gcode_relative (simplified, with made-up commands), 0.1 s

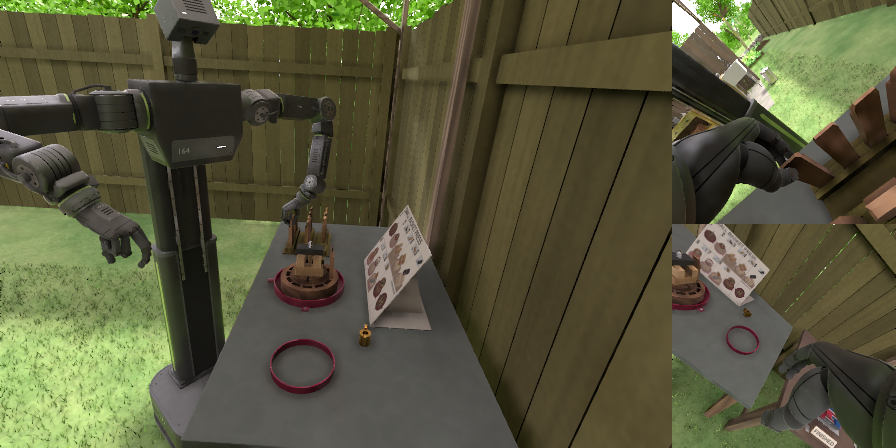R 433 -330 370, 0 1 -100, 76 65 1, 50, tips 13 8 105, 20 70 105, 5 71 105, -8 33 55, -17 32 50. L 72 374 139, 0 0 -100, 74 67 0, 6, tips 13 -30 104, 20 -49 105, 6 -48 105, -8 -34 56, -18 -33 50. Base. Camera 1120 -489 715, -62 68 -39, 72 69 5

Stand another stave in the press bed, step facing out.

T1 G91 G1 X0.0 Y0.0 Z0.0 A0.0 B0.0 C0.0 S49.6
T2 G91 G1 X0.0 Y0.0 Z0.0 A0.0 B0.0 C0.0 S5.1
T2 M100 (thumb) -0.4 -3.0 0.2
T2 M100 (index) 0.1 -2.3 0.1
T2 M100 (middle) 1.0 1.7 0.2
